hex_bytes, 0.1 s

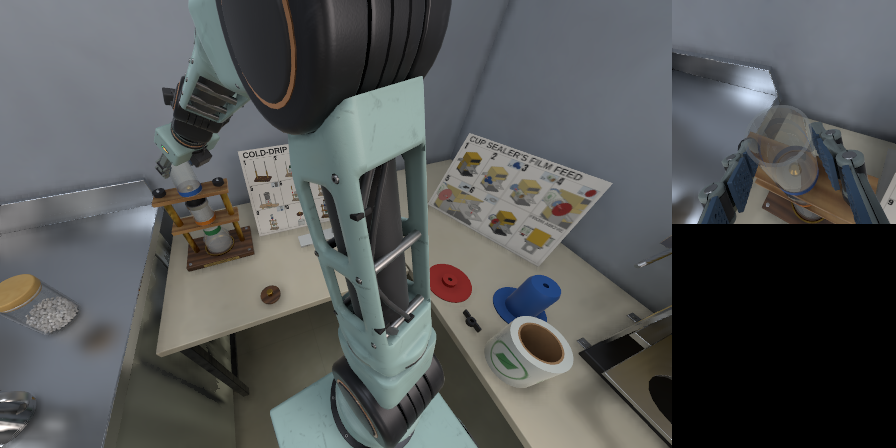R -394 328 530, -63 65 43, 56 0 83, 57. Base. Camera 669, 0 71 70, 100 0 0

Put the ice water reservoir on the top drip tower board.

8008008008008008006F6800800800
